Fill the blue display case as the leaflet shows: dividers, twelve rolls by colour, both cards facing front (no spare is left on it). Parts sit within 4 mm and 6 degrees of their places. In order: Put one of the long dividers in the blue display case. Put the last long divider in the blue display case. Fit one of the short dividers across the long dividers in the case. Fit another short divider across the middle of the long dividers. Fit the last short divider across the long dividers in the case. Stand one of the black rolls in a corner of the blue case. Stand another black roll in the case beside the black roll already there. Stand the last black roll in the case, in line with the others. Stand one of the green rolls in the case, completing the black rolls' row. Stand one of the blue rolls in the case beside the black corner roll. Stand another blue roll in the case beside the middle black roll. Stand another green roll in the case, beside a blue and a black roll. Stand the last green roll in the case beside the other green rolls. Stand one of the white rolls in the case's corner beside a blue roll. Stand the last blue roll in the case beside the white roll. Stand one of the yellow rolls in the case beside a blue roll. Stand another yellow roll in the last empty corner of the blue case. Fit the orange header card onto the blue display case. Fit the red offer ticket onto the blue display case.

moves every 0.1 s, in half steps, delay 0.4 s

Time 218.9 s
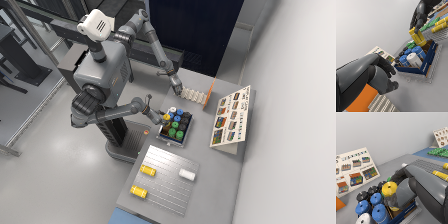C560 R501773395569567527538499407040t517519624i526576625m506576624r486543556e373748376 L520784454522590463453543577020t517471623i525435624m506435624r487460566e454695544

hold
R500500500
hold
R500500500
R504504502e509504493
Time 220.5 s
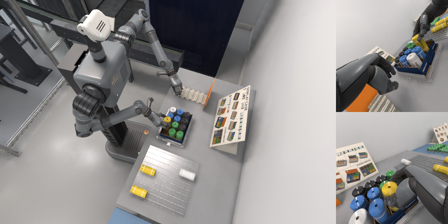C560 R502784396569567527537499407040t517519624i526576625m506576624r486543556e380752363 L520784454522590464453543577020t517471623i525435624m506435624r487460566e454695544

Rt500499500i500502500m500501500
Ri500501500m500501500
hold
hold
R500502500t501495500i500504500m500504500r500500501
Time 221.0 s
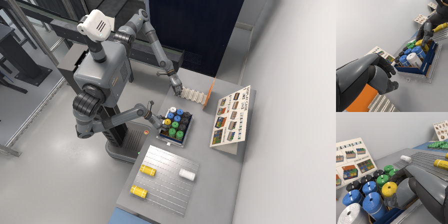C560 R502792395569567527537499407043t517517624i526576625m506576625r486543556e381752362 L520784454522590463453543577020t517471623i525435624m506435624r487460566e454695544

Ri500505500m500505500r500499505
R500496500t500496500r500497506
R500488500t499500500i500499500m500500499r500498507
R499474497497498497500m500499500r500499505
R496462494493494495500t500501500r500500504
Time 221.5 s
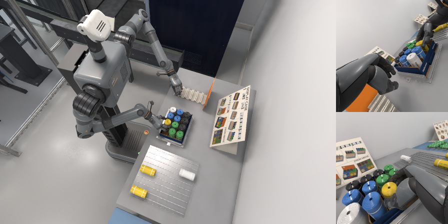C560 R502792396569567527537499407049t517514624i527580625m506579625r486543557e381752362 L520784454522590463453543577020t517471623i525435624m506435624r487460566e454695544

R496460490489486491500
R493464484482478486500m500499500
R493466480476476484500
R492470477474476485500
R489472474471478486500
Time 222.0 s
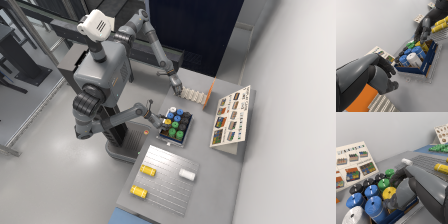C560 R502786395570566527540495409051t517513624i527580625m506581624r487540566e380752361 L520784454522590463453543577020t517471623i525435624m506435624r487460566e454695544

R488476471470480488500
R485480468470480490500
R485482464468482489500
R484484461467484491500
R484488461468484493500
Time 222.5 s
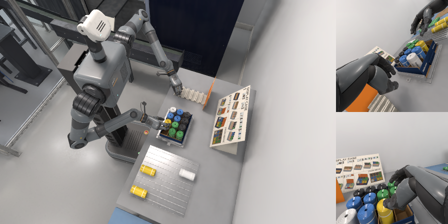C560 R500777389573563528556468424051t517513624i527580625m506580624r487540566e377747345 L520784454522590463453543577020t517471623i525435624m506435624r487460566e454695544

R482490458465484495500
R481492456465486496500
R480494453467488497500
R478496452466488499500
R479498450464486498500
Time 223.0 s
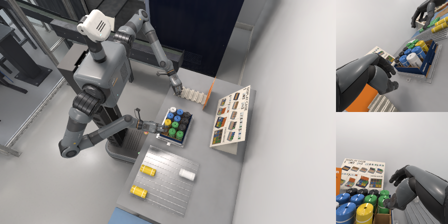C560 R495773378574565520564443448051t517513624i527580625m506580624r487540566e374737330 L520784454522590463453543577020t517471623i525435624m506435624r487460566e454695544

R479502450463486500500
R479504450464488503500
R477506450466488504500
R477506450465486505500
R477508450465486505500
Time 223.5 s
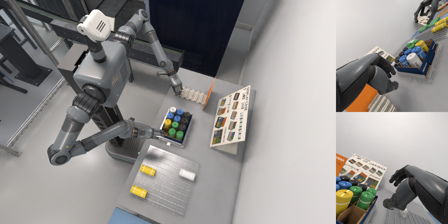C560 R490772364573568508568430479051t517513624i527580625m506580624r487540566e371723317 L520784454522590463453543577020t517471623i525435624m506435624r487460566e454695544

R477510450465486505500
R477514452467486508500
R477514452466486510500
R477514452466484510500
R478516454468484509500
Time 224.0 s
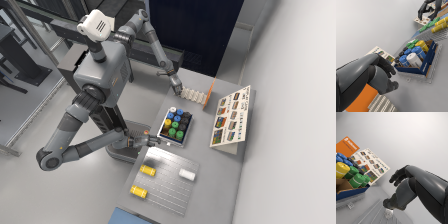C560 R484774350570571494571431512051t517513624i527580625m506580624r487540566e372706308 L520784454522590463453543577020t517471623i525435624m506435624r487460566e454695544

R479518457468482509500
R476518458469482511500
R478518459471480512500
R479520461471478512500
R480522464471478512500
